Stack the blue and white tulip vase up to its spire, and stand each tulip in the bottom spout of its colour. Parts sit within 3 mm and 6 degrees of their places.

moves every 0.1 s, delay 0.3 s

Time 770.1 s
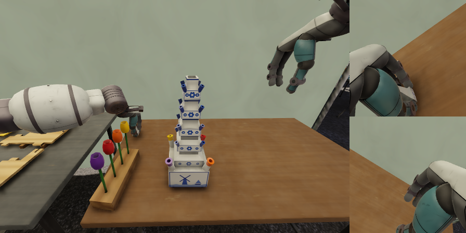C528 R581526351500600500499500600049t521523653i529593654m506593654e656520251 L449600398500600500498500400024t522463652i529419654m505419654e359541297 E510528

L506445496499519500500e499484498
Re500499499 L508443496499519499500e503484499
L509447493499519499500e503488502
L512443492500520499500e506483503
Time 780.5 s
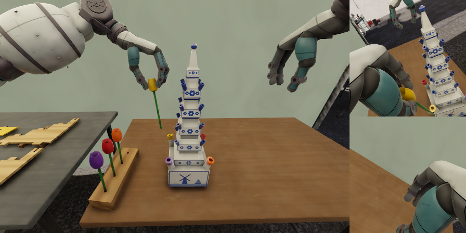C528 R581525351500600500499500600049t521523653i529593654m506593654e656519251 L481529363517597482402515489022t522463652i530421654m506420654e370528307 E510528

L501506499
hold
hold
hold
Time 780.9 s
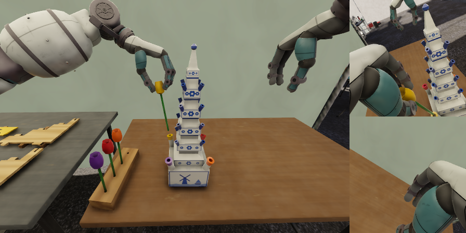C528 R581525351500600500499500600049t521523653i529593654m506593654e656519251 L486532364519596480402518489022t522463652i530421654m506420654e373530309 E510528

L500504501
L501508502
L502510501
L502508499
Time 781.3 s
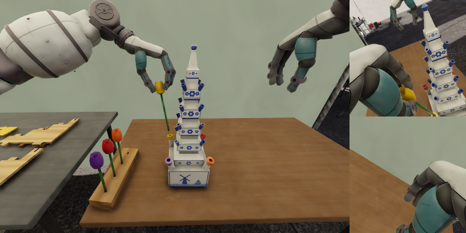C528 R581525351500600500499500600049t521523653i529593654m506593654e656519251 L486532364520596481402518489022t522463652i530421654m506420654e372530309 E510528

L502506499
L501505499
L501505499
L501505499
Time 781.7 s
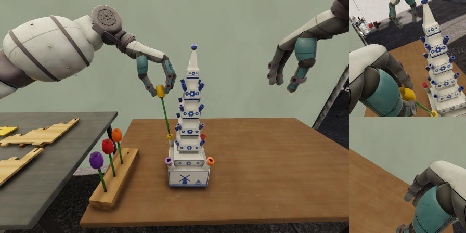C528 R581525351500600500499500600049t521523653i529593654m506593654e656519251 L487535364520596480402518489022t522463652i530421654m506420654e372532309 E510528

hold
hold
hold
L501506498m501507497e499499499
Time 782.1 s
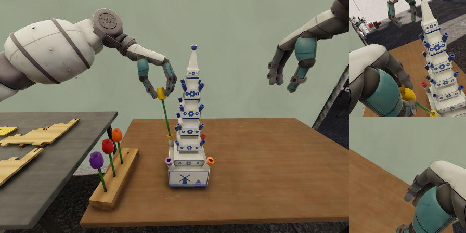C528 R581525351500600500499500600049t521523653i529593654m506593654e656519251 L488537364520596480402518489022t522463652i530421654m506420654e372533309 E510528

L502512497e495502496
L503515497
L503514498
L503511498
L502509498t501487497i499509498m500505498
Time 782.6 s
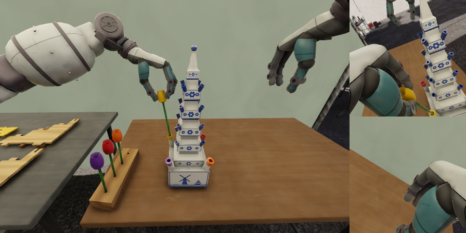C528 R581526351500600500499500600049t521523653i529593654m506593654e656519251 L488539363520596480402518489022t522463652i530421654m506420654e371534308 E510528

L501506498t500495499i500503499m500502499
L500503499t500501500i500499500m500499500
hold
Lt500501500i500499500m500499500
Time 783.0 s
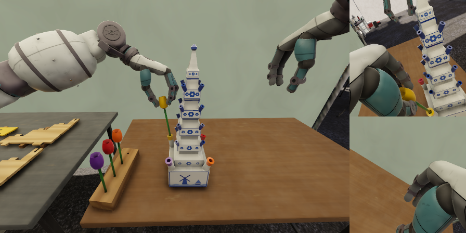C528 R581526351500600500499500600049t521523653i529593654m506593654e656519251 L489545362520596480402518489022t522463653i530421654m506420654e370536308 E510528

Li500499500m500499500
Lt500502500i500497500m500497500
Lt500507500i500492500m500492500
Lt500512500i500489500m500489500
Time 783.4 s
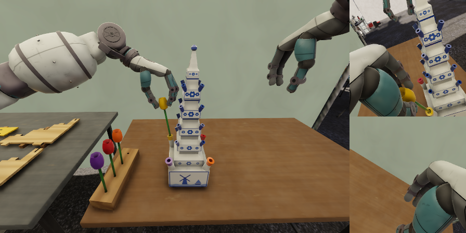C528 R581526351500600500499500600049t521523653i529593654m506593654e656519251 L489546362520596481402518489026t522465653i530419654m506418654e370536308 E510528

Lt500511500i500490500m500491500
hold
L499496501
L498489502
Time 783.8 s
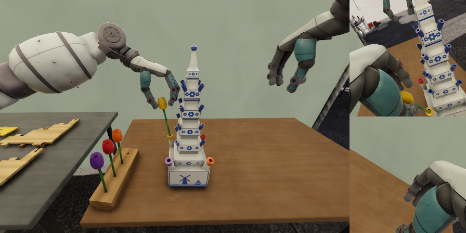C528 R581526351500600500499500600049t521523653i529593654m506593654e656519251 L489546362520596480402518489040t521472653i530412654m506411654e370536308 E510528

L496481504
L494475505e504487502
L490473502
L482474494501500501500
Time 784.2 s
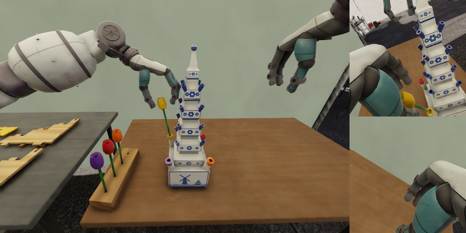C528 R581526351500600500499500600049t521523653i529593654m506593654e656519251 L489544362520596480402518489052t521478653i530406654m506406654e371536308 E510528

L472481485502500503500
L463488476505500506500
L458499471506500508500e468495470
L458511470507500509500e467499465
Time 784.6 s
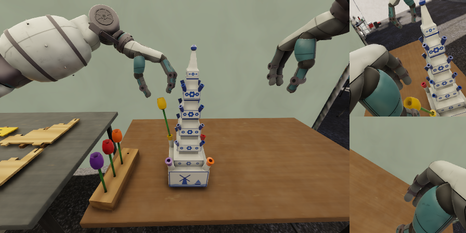C528 R581526351500600500499500600049t521523653i529593654m506593654e656519251 L484534363519596481402517489052t521478653i530406654m506406654e370531307 E510528

L462523472507500509500e468503466
L466531474507501509500
L470537477506501508500
L476537482505500507500
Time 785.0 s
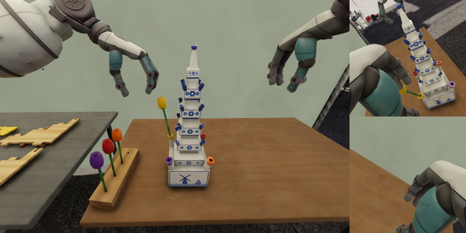C528 R581525351500600500499500600049t521523653i529593654m506593654e656519251 L470532353511599488401510489052t521478653i530406654m506406654e358529296 E510528

L483534488504500506500
L491527494
L496518498
L499509499500500501500
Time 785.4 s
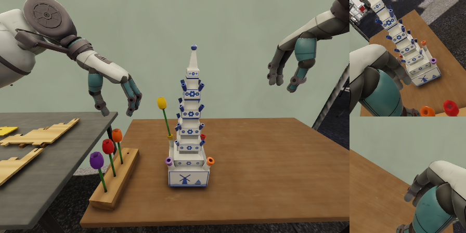C528 R581526351500600500499500600049t521523653i529593654m506593654e656519251 L456545343500600498400499490052t521478653i530406654m506406654e347534282 E510528

hold
hold
hold
L500507501
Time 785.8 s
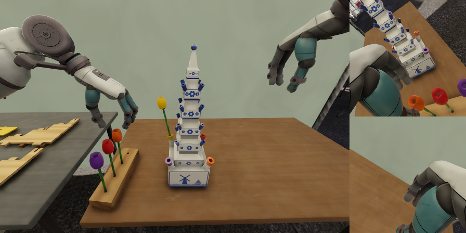C528 R581525351500600500499500600049t521523653i529593654m506593654e656519251 L452555341495600501401495490052t521478653i530406654m506406654e345536278 E510528

L499515501t500498500i500501500m500501500e497502496
L499521501t500495500i500504500m500505500e497503495
L499521500t500491500i500508500m500508500e497504495
L499518500t500489500i500510500m500510500
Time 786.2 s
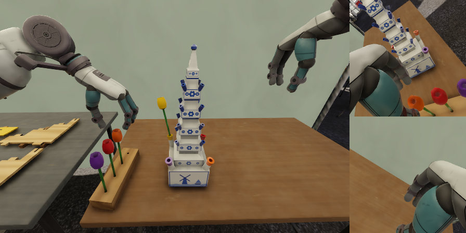C528 R581525351500600500499500600049t521523653i529593654m506593654e656519251 L452556341495600501401495490052t521478653i530406654m506406654e345536279 E510528

L499515499t500490500i500511500m500511500
L499508500t500491500i500509500m500504500
Lt500498500i500504500m500504500
Lt500502500i500499500m500500501
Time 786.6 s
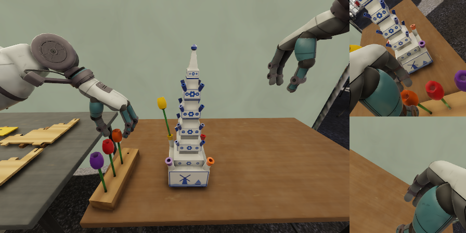C528 R581526351500600500499500600049t521523653i529593654m506593654e656519251 L452564341495600501401495490036t522470653i530413654m506414654e343538277 E510528

Lt501493498i499505499m500504499
Lt502482495i499511497m500506498
hold
L500498500i500511497m500507498
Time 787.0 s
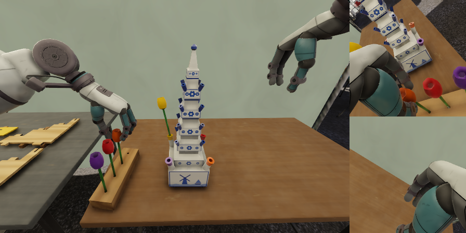C528 R581526351500600500499500600049t521523653i529593654m506593654e656519251 L452566341495600501401495490026t521466653i530420655m506419655e343539276 E510528

L501490500t501484496
L502481500
L502473500
L504469498
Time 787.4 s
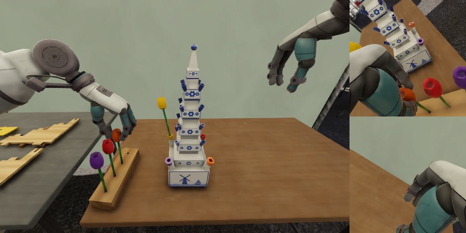C528 R581526351500600500499500600049t521523653i529593654m506593654e656519251 L452566341495600501401495490023t522464653i530421654m506420654e343539276 E510528

L512464492500501501500t500486496i500510497m501505498e508486512
L522462485i500509497e512483516
L533465477501503502500e516482520
L540472471502504503500e521482525
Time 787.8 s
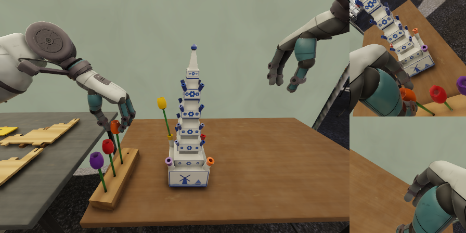C528 R581526351500600500499500600049t521523653i529593654m506593654e656519251 L453556341495600501401495490022t522464653i530421654m505421654e345536278 E510528

L545479467503505503500e522481525
L547482467503505503500
L549483468503505503500t501484496i499510497m500506498
L550484471503505503500
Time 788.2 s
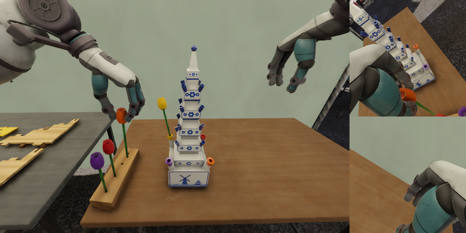C528 R581526351500600500499500600049t521523653i529593654m506593654e656520251 L465543333492600503401492494022t521464653i531421654m506421654e351529287 E510528

L552484475502505503500e540474532
L554485479502505502500e547471531
L556484483503505502500e552470530
L557485487503506503500e555472529
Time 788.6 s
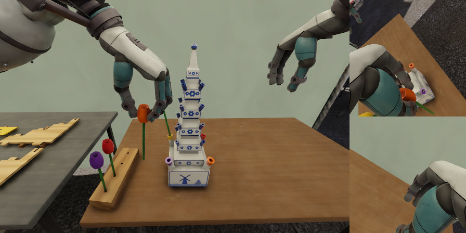C528 R581525351500600500499500600049t521523653i529593654m506593654e656519251 L482536321488599508401488499022t521464653i530421654m506421654e364520299 E510528

L557485492503506503500e560472526
L557487495503505502500t501485496e559476522
L556491498503504502500e558479518
L553496500503504502500e554482514
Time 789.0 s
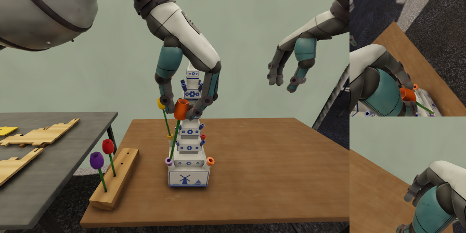C528 R581526351500600500499500600049t521523653i529593654m506593654e656519251 L507529313484598513402483507022t521464653i530421654m506421654e385508312 E510528

L541506501502503501500
L527515503501502500500
L510519505
L500518505
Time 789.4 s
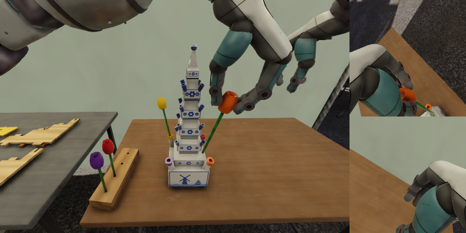C528 R581526351500600500499500600049t521523653i529593654m506593654e656519251 L530524312480596518403478513022t521464653i530421654m506421654e409498320 E510528

L497511503
hold
hold
hold
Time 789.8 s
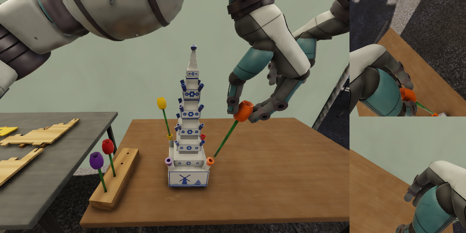C528 R581526351500600500499500600049t521523653i529593654m506593654e656519251 L537530314480596519404477514022t521464653i530421654m506421654e415501323 E510528

L499503504
L499507507
L499509506
L499508503
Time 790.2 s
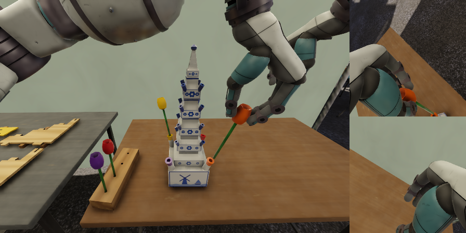C528 R581526351500600500499500600049t521523653i529593654m506593654e656519251 L537532314480596519404478514022t521464653i530421654m506421654e415502324 E510528

L499506501e497500499
L498505501
L498505501
R500500500 L499505501
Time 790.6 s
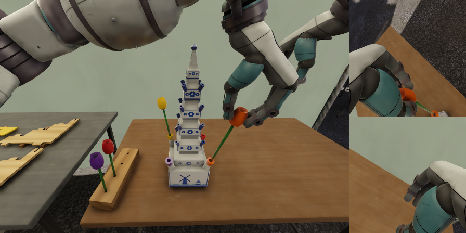C528 R581526351500600500499500600049t521523653i529593654m506593654e656519251 L536535316480596519404478514022t521464653i530421654m506421654e414504324 E510528

L500504501
L500502500
hold
hold
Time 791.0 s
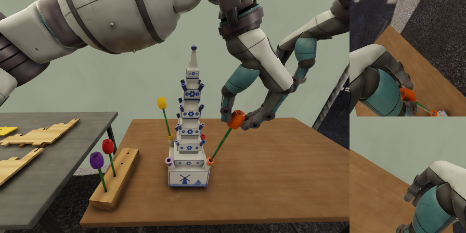C528 R581525351500600500499500600049t521523653i529593654m506593654e656519251 L536537317481596519404478514022t521464653i530421654m506421654e413504324 E510528

L499505501
L498510502
L497513503
L497513503t501486496i499509497
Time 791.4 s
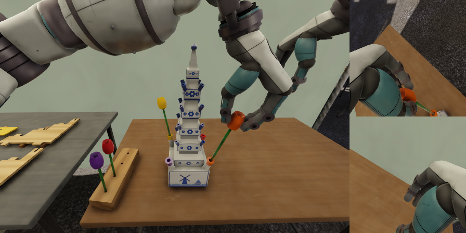C528 R581525351500600500499500600049t521523653i529593654m506593654e656519251 L536538317480596519404478514022t521464653i530421654m506421654e413505324 E510528

L497511502
L498508502t501489497i500507498m500505498
L499505501t500496499i500502499m500502499
L499504501t500501500i501500500m500499500
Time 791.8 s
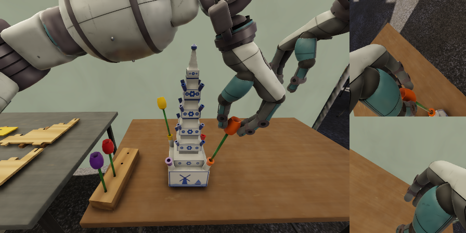C528 R581526351500600500499500600049t521523653i529593654m506593654e656519251 L535542318480596519404478514022t521464653i530421654m506421654e412507325 E510528

Li500499500
L500501500i500499500m500499500
Lt500501500i500499500m500499500
Lt500503500i500497500m500497500
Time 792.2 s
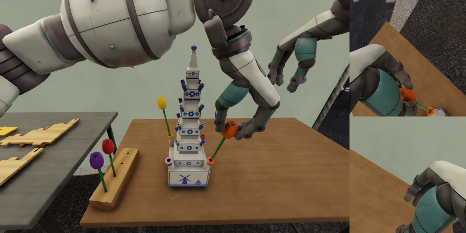C528 R581526351500600500499500600049t521523653i529593654m506593654e656519251 L534545318480596519404478514024t521465653i530421654m505420654e411509325 E510528

L500500500t500507500i500492500m500491500
Lt500510500i500489500m500489500
Lt500510500i500489500m501489500
L500499500t500506500
L501495499m500497500
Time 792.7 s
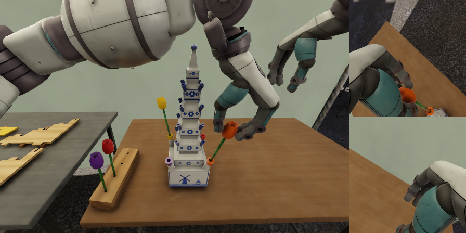C528 R581526351500600500499500600049t521523653i529593654m506593654e656519251 L534545318480596519404478514029t521468653i530418654m505418655e411509325 E510528

L503488498e503490498
L504480496
L504474494
L498472493
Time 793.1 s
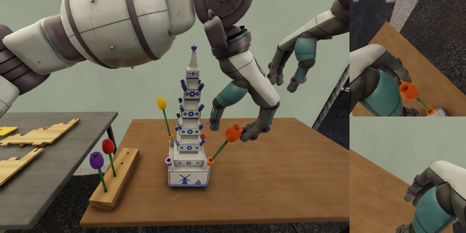C528 R581526351500600500499500600049t521523653i529593654m506593654e656519251 L534545318480596519404478514051t521477653i530406654m506406655e411509325 E510528

L486477495
L471485496499499499500e472496489
L456494497498497498500
L446501497497495497500
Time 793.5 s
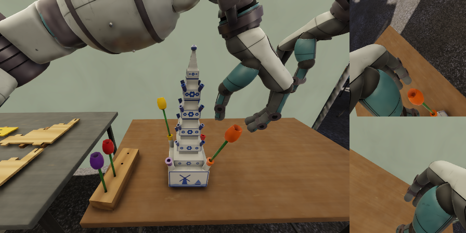C528 R581526351500600500499500600049t521523653i529593654m506593654e656520251 L535535316481596519404478514052t521478653i530406654m505405655e413504324 E510528

L442507499497495497500e439521478
L441510500496495497500e439522473
L442511500496494497500e440524469
L442513500496494497500e442526465
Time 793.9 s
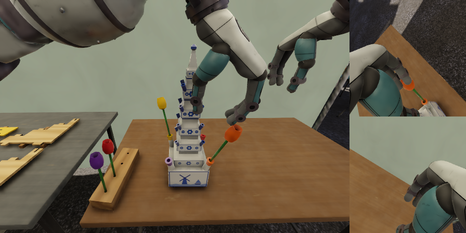C528 R581526351500600500499500600049t521523653i529593654m506593654e656519251 L519532314483597516402481511052t521478653i530406654m505405655e397506318 E510528

L442513500496494498500e445526462
L442514501496495498500e448525458
L443514501496495497500e451526454
L443515502496494497500e453526450
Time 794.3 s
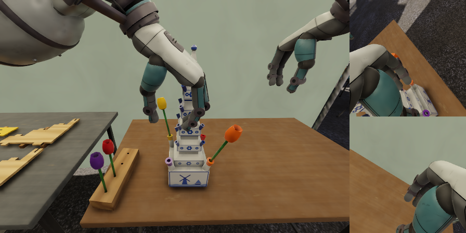C528 R581526351500600500499500600049t521523653i529593654m506593654e656520251 L496536314487599511401486504052t521478653i530406654m505405655e372516305 E510528

L444517502496494497500e459523448
L447519502497495498500e464520448
L452523502497496498500e469518449
L462523502498497499500
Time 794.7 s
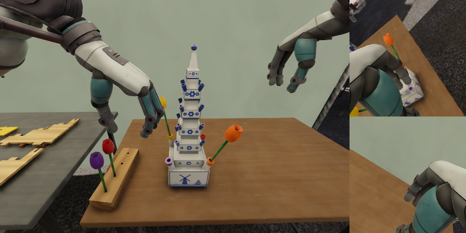C528 R581526351500600500499500600049t521523653i529593654m506593654e656520251 L472542313491599505400491497052t521478653i530406654m505405655e351527286 E510528

L477521501499498500500
L490517500
L497509500
hold
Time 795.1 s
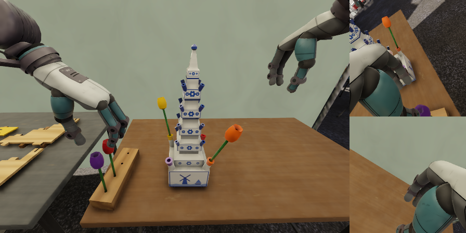C528 R581526351500600500499500600049t521523653i529593654m506593654e656519251 L453551314495600501401495491052t521478653i530406654m505405655e338534265 E510528

hold
hold
L500507500
L500515500t500498500i500501500m500502500
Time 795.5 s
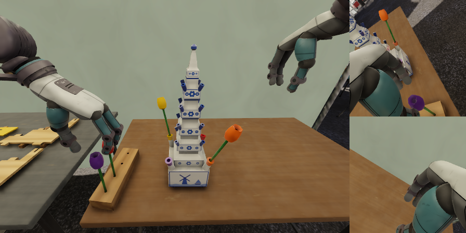C528 R581526351500600500499500600049t521523653i529593654m506593654e656519251 L450555313494600501401494490052t521478653i530406654m505405655e336536261 E510528

L500521499t500494500i500504500m500505500
L499522499t500491500i500508500m500509500
L499519499t500489500i500510500m500511500
L499514500t500490500i500511500m500511500
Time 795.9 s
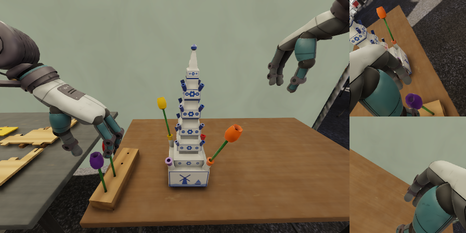C528 R581526351500600500499500600049t521523653i529593654m506593654e656519251 L449559313494600500401494490051t521477653i530406654m505406655e335537260 E510528

L500508500t500492500i500510500m500505500
L500503500t500498500i500504500m500505500
Lt500502500i500499500m500501500
Lt501492498i499504499m501504499
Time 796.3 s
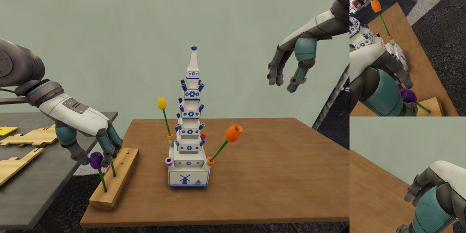C528 R581526351500600500499500600049t521523653i529593654m506593654e656519251 L449566313494600500401494490027t521465653i530418654m505419655e334539258 E510528

Lt502482495i499510497m501506497
Lt501483495
L500499500t501485496m500507498
L501491500
L501483500t501485496i500510497
L502476500
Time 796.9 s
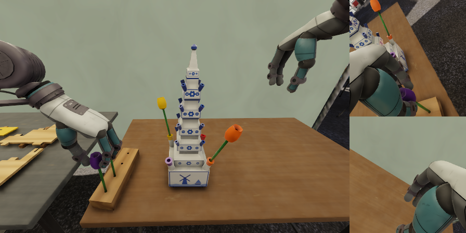C528 R581526351500600500499500600049t521523653i529593654m506593654e656519251 L449566313494600501401494490023t522464653i530421654m506420654e334539257 E510528

L503472500500500499500
L509467500501502498500
L517463499503505496500e508490516
L528464498505507494500e511487522
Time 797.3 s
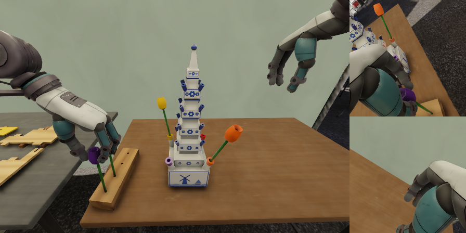C528 R581526351500600500499500600049t521523653i529593654m506593654e656519251 L450560313494600501401494490022t522464653i530421654m506421655e335538259 E510528

L537465498507509493500e514487527
L543468497508510492500t501483495e517487530
L544469498508510491500
L542471498507509491500
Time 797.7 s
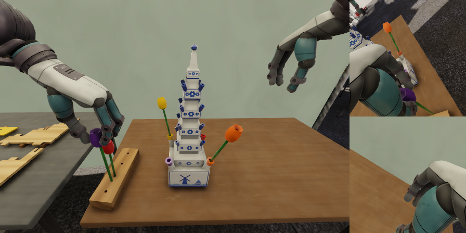C528 R581526351500600500499500600049t521523653i529593654m506593654e656519251 L456546313500600505400500496022t522464653i530421654m506421655e338534266 E510528

L539475498506508492500
L533485499505506494500
L526496501504504496500
L516506503
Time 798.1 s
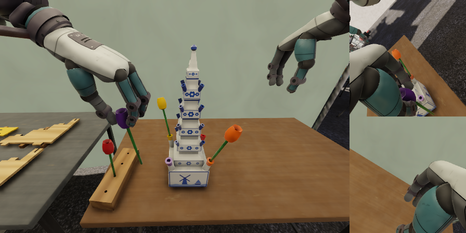C528 R581526351500600500499500600049t521523653i529593654m506593654e656519251 L474533313512598515401510510022t522464653i530421654m506421655e346529279 E510528

L508512503501501499500e501502502
L502509502500501499500
L500503500
L500500500
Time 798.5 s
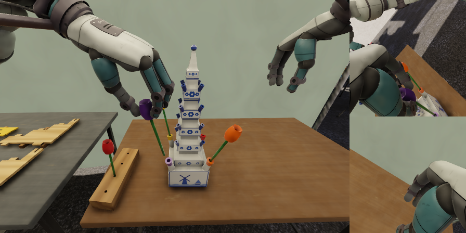C528 R581526351500600500499500600049t521523653i529593654m506593654e656519251 L486530313518596520403515517022t522464653i530421654m506421655e352527288 E510528

hold
L500501501
L501503503
L502506504
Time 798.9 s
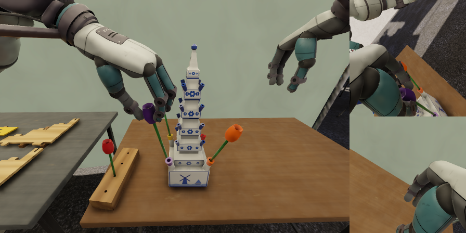C528 R581525351500600500499500600049t521523653i529593654m506593654e656519251 L487532314519596520403516518022t522464653i530421654m506421655e352528287 E510528

L503508504t501484496m500507497
L502508503
L501507501
L501506501
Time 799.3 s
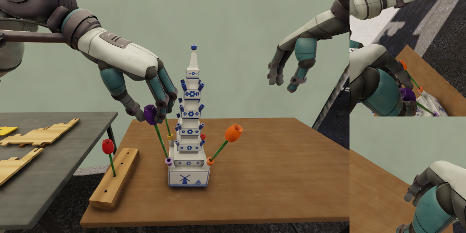C528 R581525351500600500499500600049t521523653i529593654m506593654e656519251 L487534315519596520403516518022t522464653i530421654m506421655e352528288 E510528

L501505501
L501505501t500485496
hold
Li499509498
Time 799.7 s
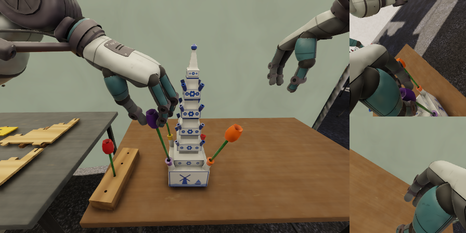C528 R581525351500600500499500600049t521523653i529593654m506593654e656519251 L488537316519596520403516518022t522464653i530421654m505421654e352529288 E510528

L500500500
hold
L500501500t500486497m501506498
L501505501
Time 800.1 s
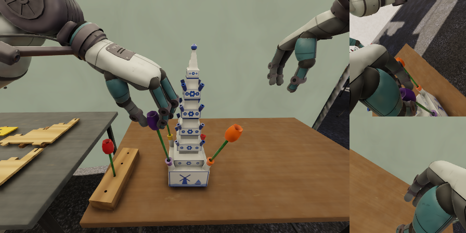C528 R581525351500600500499500600049t521523653i529593654m506593654e656519251 L488538316519596520403516518022t521464653i530421654m505421655e352530288 E510528

L502510502t500487497i500508498
L503514503t500488497i500507498
L503514503t500489497m501505498
L502512502i500506498
